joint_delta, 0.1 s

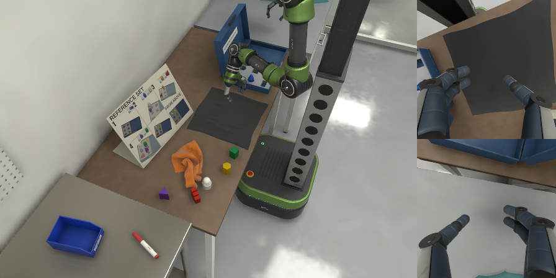R joints 58 8 83 -25 -103 -77, 290 -570 142, 20 14 -97, 95 23 23, 60, tips 0 -39 145, 12 38 146, -12 38 146. L joints -29 -20 108 -32 -99 -90, 282 151 132, -20 -5 -98, 38 91 -13, 57, tips 0 38 146, 12 -37 146, -12 -37 147. Torso joints 831. Base. Camera -87 1353 1363, 25 -57 -78, -92 -39 -1

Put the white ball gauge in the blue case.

R500500500500500500501t500500500i500500500m500500500 L661496479459545423501t500500500i500500500m500499500 B500500500
